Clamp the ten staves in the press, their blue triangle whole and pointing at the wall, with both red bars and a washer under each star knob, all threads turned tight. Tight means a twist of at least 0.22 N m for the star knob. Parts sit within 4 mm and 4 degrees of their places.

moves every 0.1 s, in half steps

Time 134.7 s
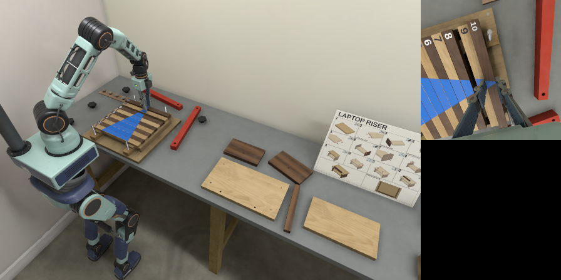C544 R414725557500600500549500587025e398599491

R489498481498500502500
R495500490492500505500
R500500500485500507500
R502502506481500511500
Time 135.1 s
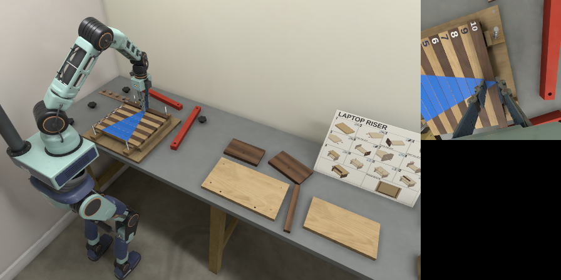C544 R413725555497600495549506587025e399600492

R504502506483500509500
R504506504487500507500
R502510502494500504500
R500508500498500502500
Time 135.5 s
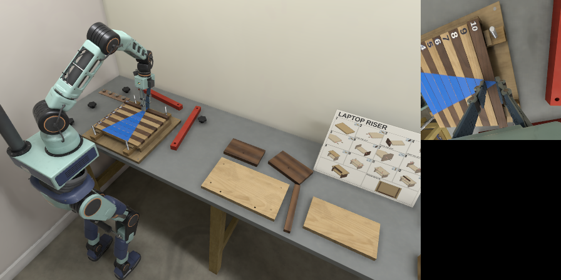C544 R414726556491599485548517586025e402607497

R500502500
hold
hold
R500500500500500500510
R500500500500500500505
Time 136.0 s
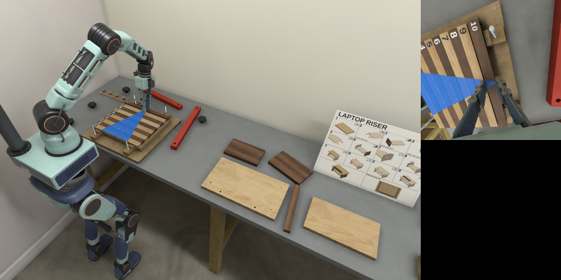C544 R414727556491598485548518586026e402607497

hold
hold
hold
hold
R504472498506504494500
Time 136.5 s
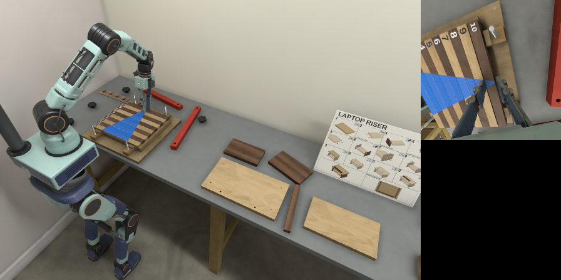C544 R414727556491598485548518586030e402607497

R512446495515508491500
R535432486517524487500
R560436476517542487514
R581458468511554491500
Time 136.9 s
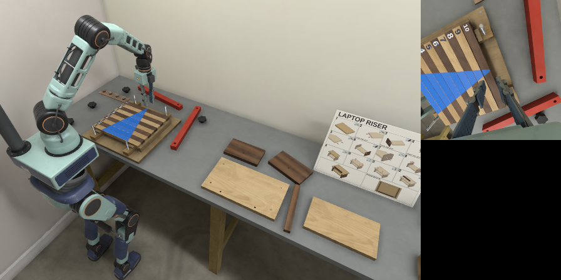C544 R422714553498600497564503577033e396596487

R591480462504562496500e512496471
R597498463502566498500
R597504461500566498500
R593506461500566500500
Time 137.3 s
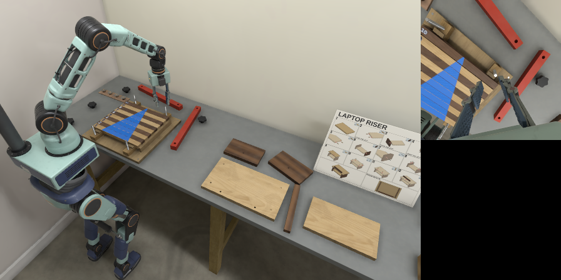C544 R442712545500600500593500537044e400596483

R593506461500566500500
R597508459500566498500
R591514462500564498500
R579534468498556498500
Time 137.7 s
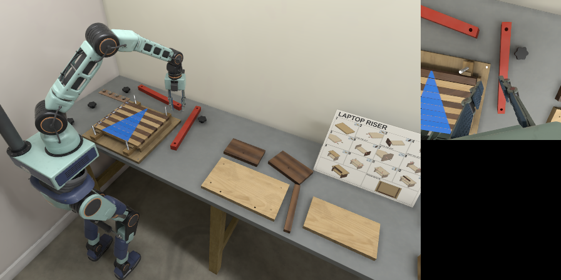C544 R462714537499600500599501488044e407602483

R562554476498542498500
R535560486500524500500
R515554493
R504534498500502498500
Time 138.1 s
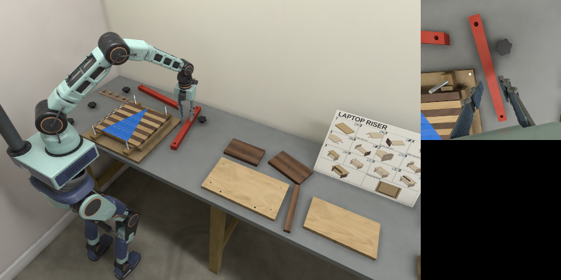C544 R472724533499600500595501467044e414611485

R500512500
R498502500
hold
hold
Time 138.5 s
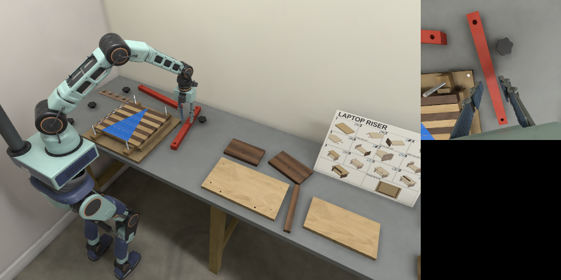C544 R472727533500600500594500467044e414611486

hold
R500516500
R498532500
R498536500500502500500
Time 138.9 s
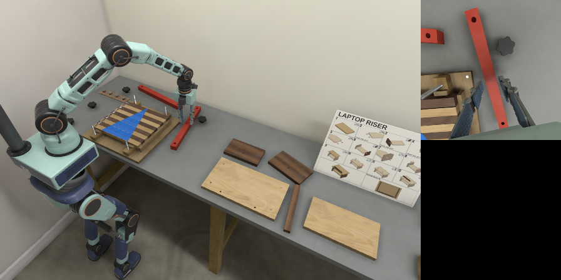C544 R472731533500600500595500467045e415613486

R498532500
R500528502
R500526502
R500518500
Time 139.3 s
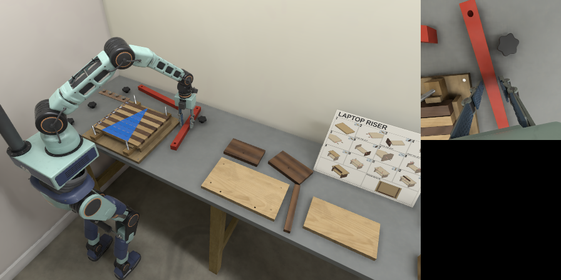C544 R471738533500600500594500466044e417616488

hold
hold
R500498500500500500477
hold
hold
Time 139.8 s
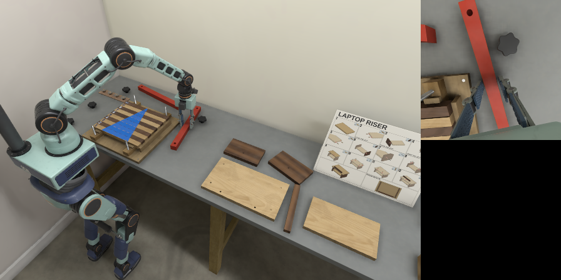C544 R471738533500600500594500466038e417616488

hold
hold
hold
hold
hold
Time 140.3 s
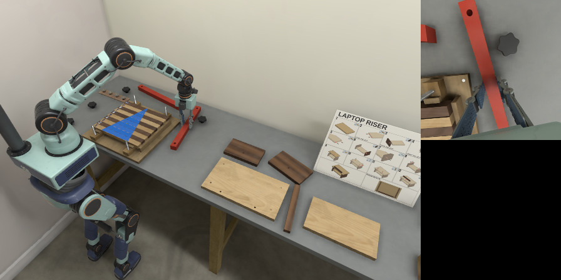C544 R471738533500600500594500466031e417616488

R500472500
R496442500
R480420495
R459418485500504500500
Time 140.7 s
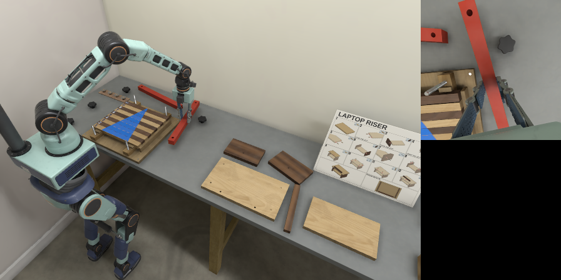C544 R470728533500600500594500466031e413610486

R438432475500508500500
R418450470500508500500
R408462467500508502500
R406464467500510502500
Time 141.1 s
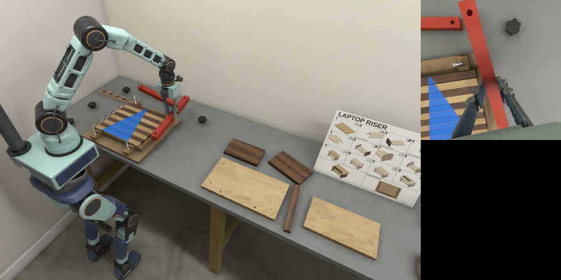C544 R453716527501600501592499461031e399594479

R408466467498510502500
R408466467498508502500
R406464467500508502500
R412470470500510502500
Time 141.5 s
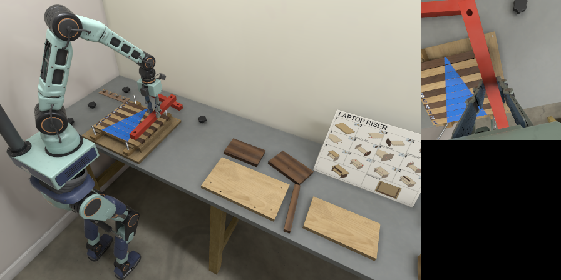C544 R430708518501600501589499454031e382583472

R433494477
R461516487498504502500
R482520495
R494510498500500502500
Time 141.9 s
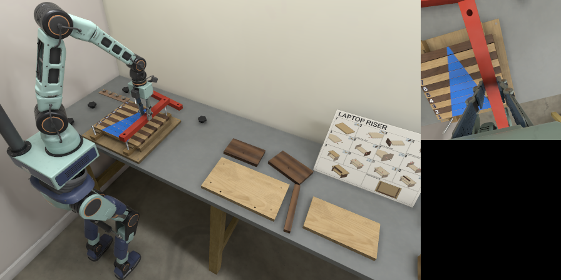C544 R423710516500600500587500451031e376580470

R500504500
hold
hold
hold
R500506500
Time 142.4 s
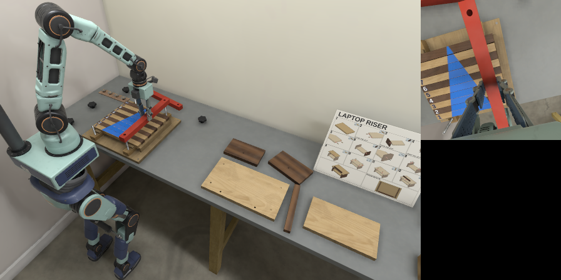C544 R423710516500600500587500451031e377581470

R500512500500502500500
R498514500
R500510500
R500510500
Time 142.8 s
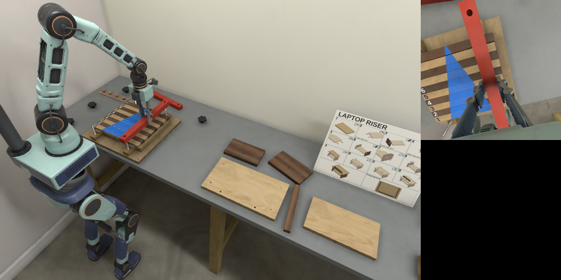C544 R423713516500600500587500450031e378581471

R500508500
R500504500
R500500500
hold
hold
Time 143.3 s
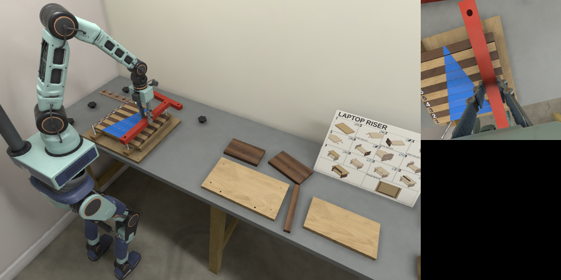C544 R423715516500600500587500450031e379582472

R500512500
R500526500
R500532500e526512508
R498530500
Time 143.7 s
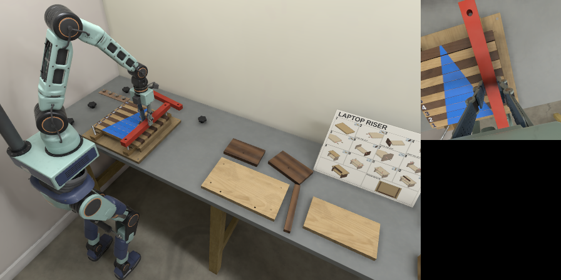C544 R423719516500600500587500450031e383584474

R500524500
R500516500
R500508500
hold
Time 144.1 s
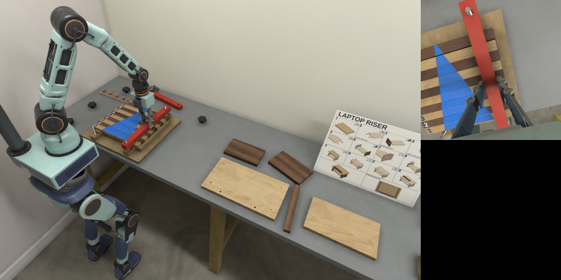C544 R423723516500600500587500450031e385585475

hold
R500498500
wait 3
R500500500500500500511
hold
